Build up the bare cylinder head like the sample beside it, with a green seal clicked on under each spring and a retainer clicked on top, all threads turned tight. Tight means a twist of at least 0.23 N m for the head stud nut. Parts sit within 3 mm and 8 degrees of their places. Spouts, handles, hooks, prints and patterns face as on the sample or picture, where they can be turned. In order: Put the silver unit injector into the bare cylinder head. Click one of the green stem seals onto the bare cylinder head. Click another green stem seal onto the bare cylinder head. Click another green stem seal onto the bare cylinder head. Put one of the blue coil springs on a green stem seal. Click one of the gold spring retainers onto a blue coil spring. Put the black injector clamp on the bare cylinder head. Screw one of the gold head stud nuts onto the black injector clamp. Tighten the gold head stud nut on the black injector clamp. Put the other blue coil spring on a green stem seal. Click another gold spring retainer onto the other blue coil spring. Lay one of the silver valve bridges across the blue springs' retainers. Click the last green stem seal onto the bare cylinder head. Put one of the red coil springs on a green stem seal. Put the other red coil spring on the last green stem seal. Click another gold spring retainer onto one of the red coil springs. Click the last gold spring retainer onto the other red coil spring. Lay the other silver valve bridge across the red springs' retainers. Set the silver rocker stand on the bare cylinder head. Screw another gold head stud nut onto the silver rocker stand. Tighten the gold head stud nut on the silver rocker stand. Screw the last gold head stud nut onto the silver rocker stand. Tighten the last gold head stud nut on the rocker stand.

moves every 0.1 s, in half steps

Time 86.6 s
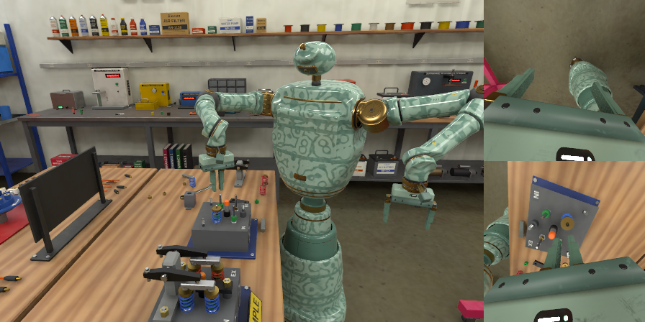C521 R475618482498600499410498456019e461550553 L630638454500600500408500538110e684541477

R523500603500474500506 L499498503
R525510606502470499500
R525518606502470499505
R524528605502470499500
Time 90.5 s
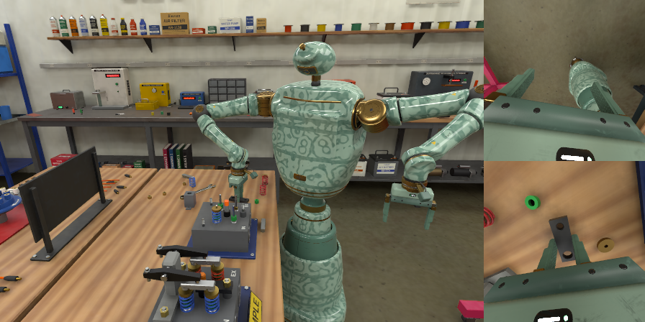C521 R492664552500600500464500407029e449572596 L630638455500600500408500538110e684541477

R499418456500492500500
R499410444500490500500
R498410436500488500500
R498416431500488500500
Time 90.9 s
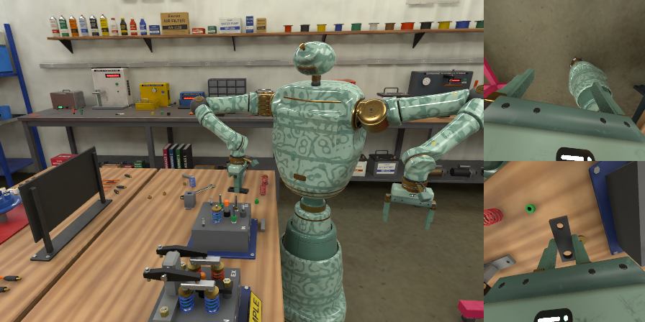C521 R491646540500600501471500404029e448562591 L630638455500600500408500538110e684541477

R498418424500488500500
R498424419500488500500
R496430413500486500500
R496440409500486500500
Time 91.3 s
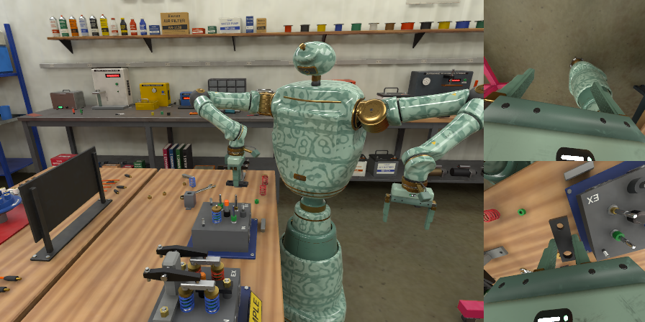C521 R491631522500600501480501402029e450553579 L630638455500600500408500538110e684541477

R496448402500488500500
R496462397498488501500
R496474394497488499500
R495490395497488499500
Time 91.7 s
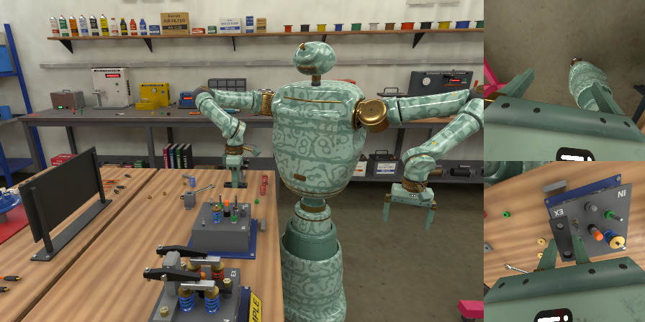C521 R490624500500600501488501401029e455548564 L630638455500600500408500538110e684541477

R495502400498490501500
R495510419
R496512444
R498514473
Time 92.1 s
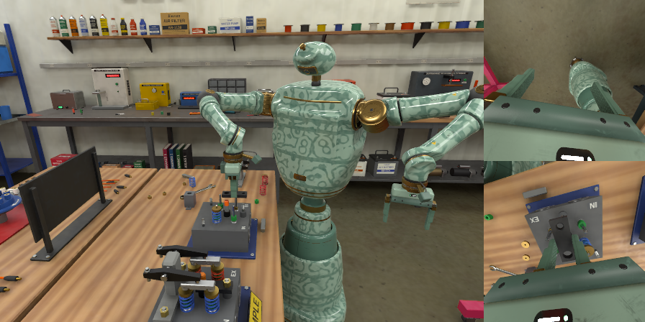C521 R489626485500600501492501400029e462550550 L630638455500600500408500538110e684541477

R498514492
R498510501
R499506503
R501502502
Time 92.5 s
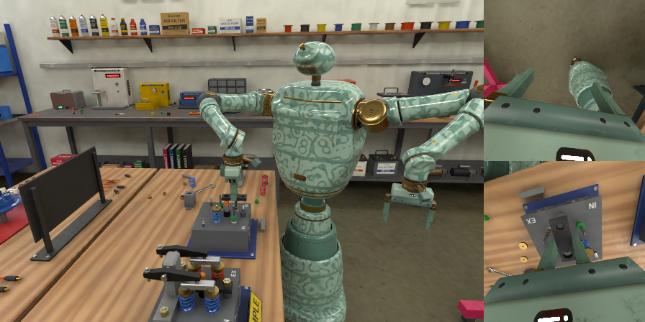C521 R488628485499600500492500400029e463552549 L630638455500600500408500538110e684541477

hold
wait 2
R499500503
R499504503
R499508503
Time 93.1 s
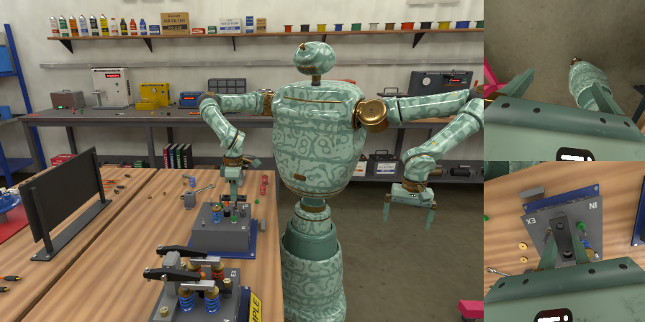C521 R488629485499600501492500400029e463552549 L630638455500600500408500538110e684541477

R501510502
R501512502
R500514500
R500514500
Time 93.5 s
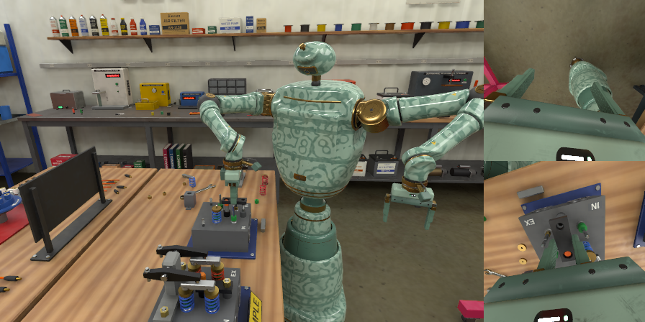C521 R488632485499600501492501400029e463554549 L630638455500600500408500538110e684541477

R500514500
R500516500
R501520502
R499524503
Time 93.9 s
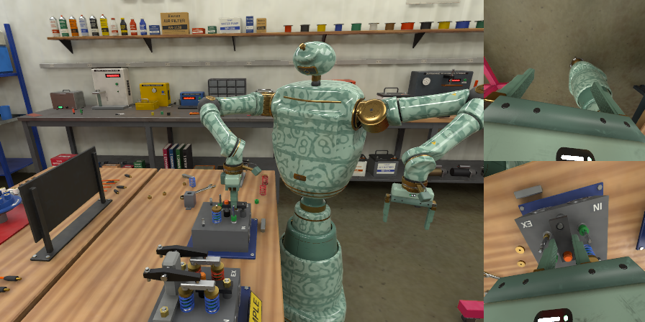C521 R489636485499600501492501400029e463557548 L630638455500600500408500538110e684541477

R498524501
R500520500
R501514502
R501506502
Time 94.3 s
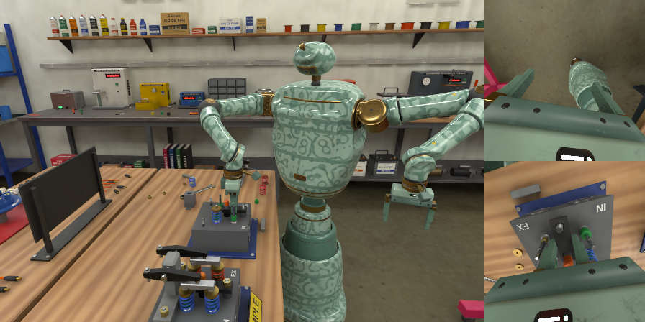C521 R488641485499600501492501400029e463559548 L630638455500600500408500538110e684541477

hold
hold
R500500500500500500510
R500500500500500500508
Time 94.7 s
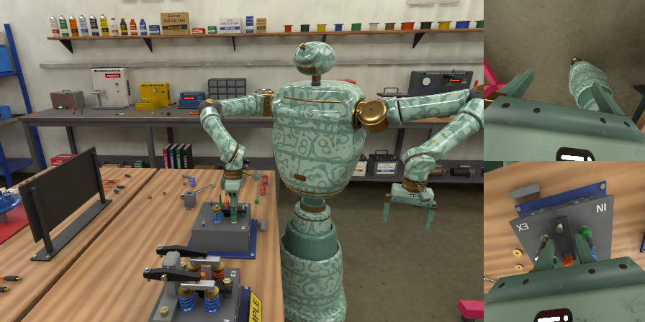C521 R488641485499600500492500400038e463560548 L630638455500600500408500538110e684541477

hold
hold
R501480502
R501448502
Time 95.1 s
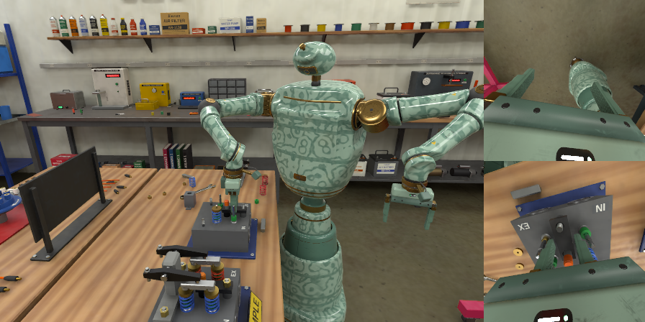C521 R488640485499600501492500400037e463559548 L630638455500600500408500538110e684541477

R495420503
R489408509
R470420528
R443452553
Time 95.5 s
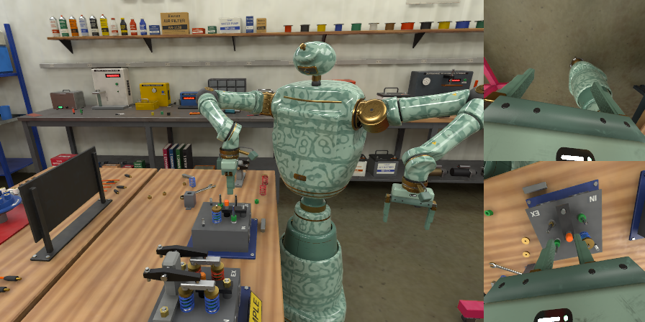C521 R484621489499600500492500400037e461549553 L630638455500600500408500538110e684541477

R428484574
R427502584
R432510588500502500500
R436514591
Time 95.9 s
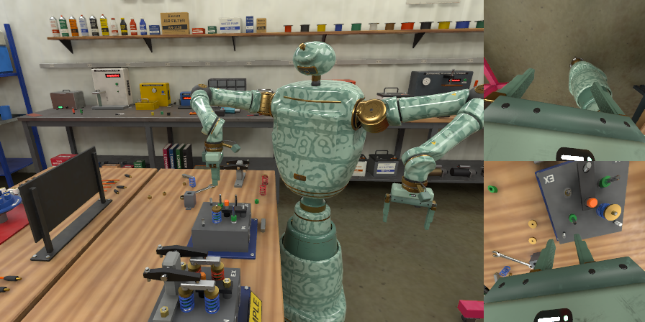C521 R469622506500600500491500400037e453547572 L630638455500600500408500538110e684541477

R438516590
R437520592
R440522593502502499500e490506591
R440524593
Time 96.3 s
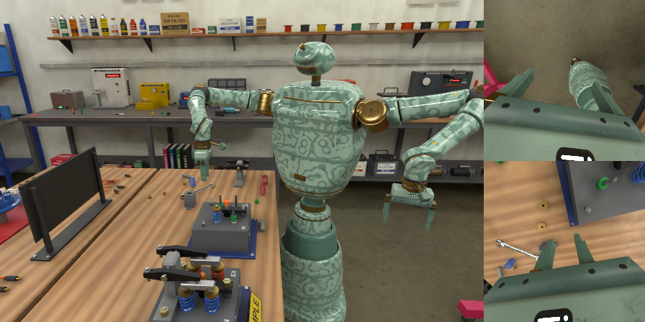C521 R457626526500600500490500400037e449549592 L630638455500600500408500538110e684541477

R441526592501502502500
R444528593501502502500
R446528592
R447530593500502500500
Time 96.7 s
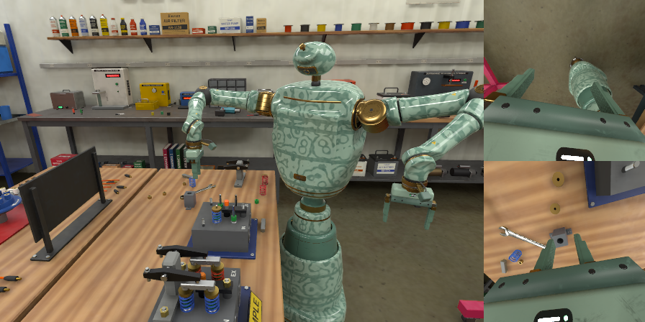C521 R445632545500600500489500401037e450553611 L630638455500600500408500538110e684541477

R447532593
R447532593501502502500
R449534592
R450536594
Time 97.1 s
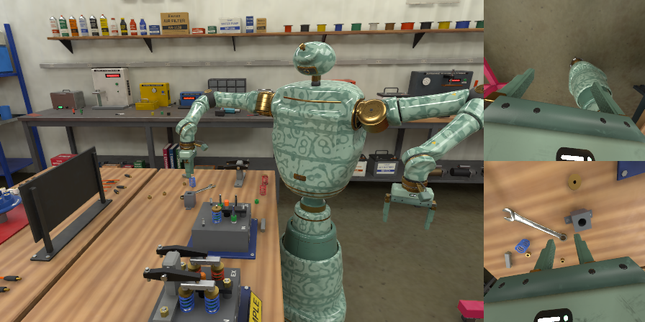C521 R435639564500600500488500401037e456559628 L630638455500600500408500538110e684541477

R452538595500502500500
R453538596
R455540595501502502500
R457544594
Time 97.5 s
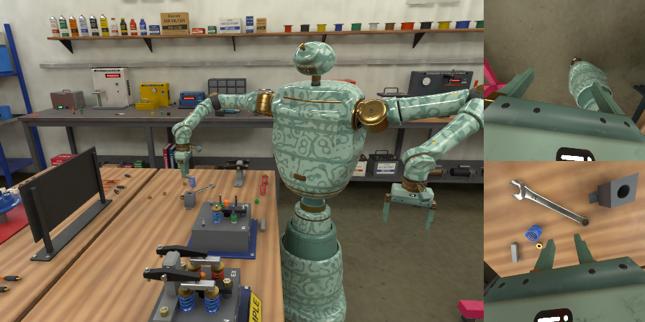C521 R425648584500600500487500401037e462564639 L630638455500600500408500538110e684541477

R462546591
R466550591500502500500e510502517
R474546579e506498510
R484538559e501498506
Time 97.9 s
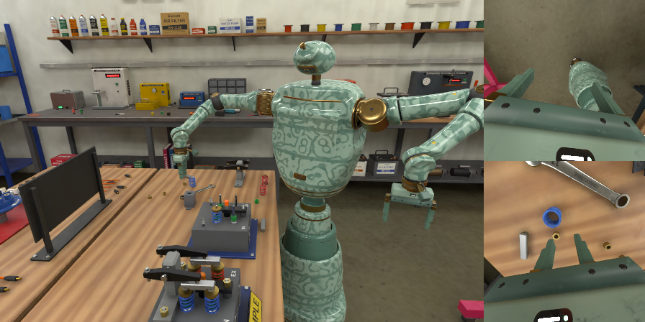C521 R419657602501600500487500401037e465565643 L630638455500600500408500538110e684541477

R494528536
R498518520
R500510507
R501508502
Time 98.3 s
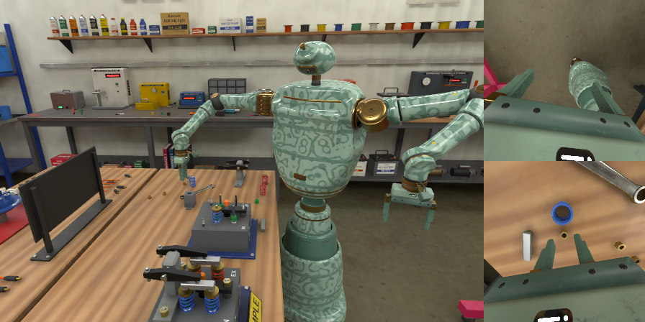C521 R419661606501600500487500401037e466565643 L630638455500600500408500538110e684541477

hold
hold
hold
R501516502501500502493
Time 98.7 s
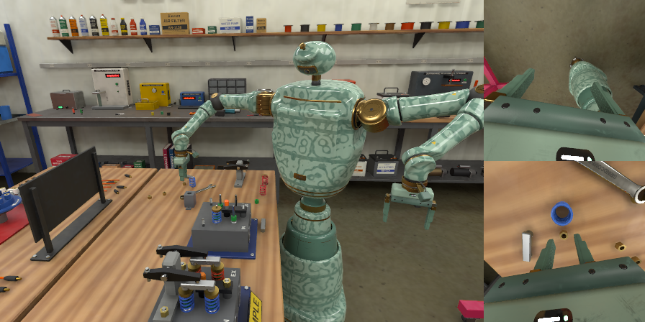C521 R419662606500600500487500401037e465565643 L630638455500600500408500538110e684541477

R501534502501500502489
R501538502
R501530502
R501518502
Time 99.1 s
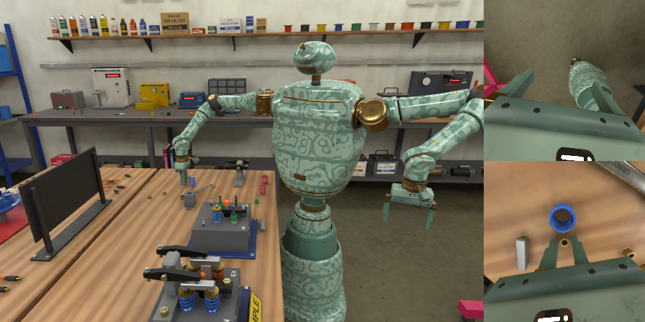C521 R419669606500600500487500401026e462566639 L630638455500600500408500538110e684541477

hold
hold
R500498500500500500474
hold
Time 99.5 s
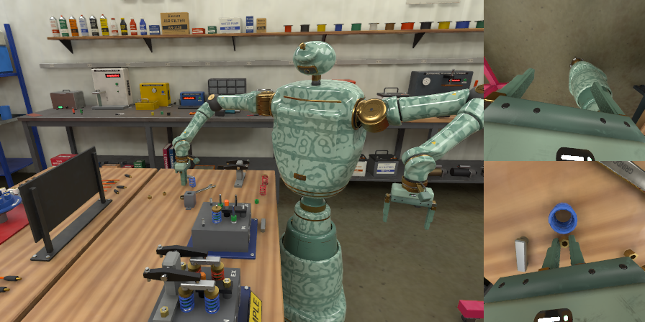C521 R419669606500600500487500401018e462566639 L630638455500600500408500538110e684541477

hold
hold
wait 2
R498484489
R494470475
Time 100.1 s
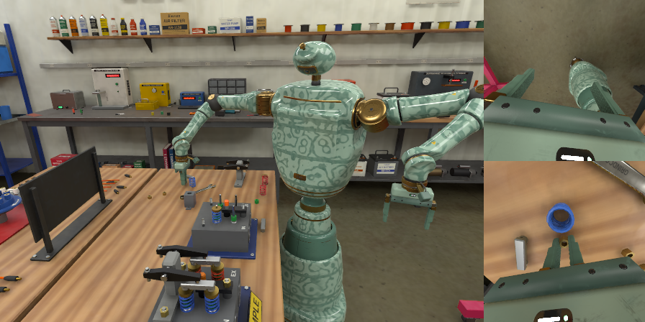C521 R418667605500600500487500401016e462566639 L630638455500600500408500538110e684541477

R493456450500496500500
R497448427500490500500
R506444410500486500500
R517446405502484499500
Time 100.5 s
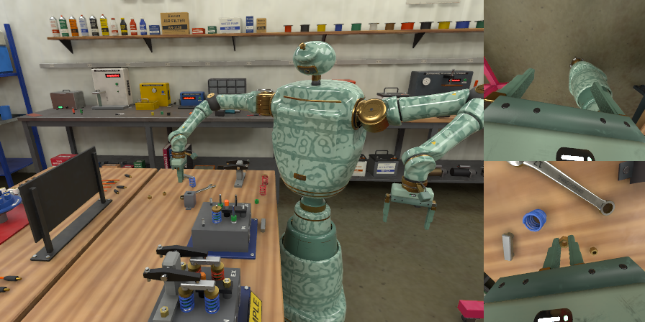C521 R418658592500600500492500400016e461565636 L630638455500600500408500538110e684541477

R526446404500482500500
R533450405499480498500
R538452404499480498500
R540454405500480500500
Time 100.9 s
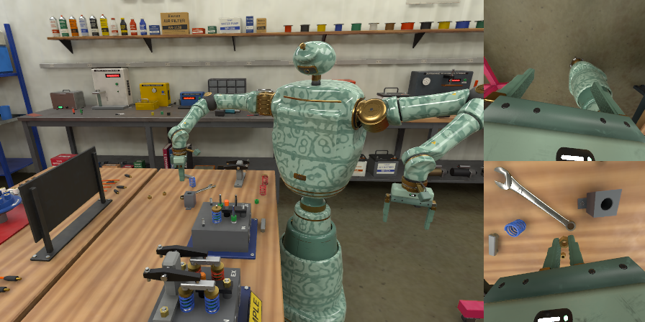C521 R425647569500600501508501400016e456563629 L630638455500600500408500538110e684541477

R543454406500482500500
R549456407499482498500
R551458408499482498500
R554462408500482500500
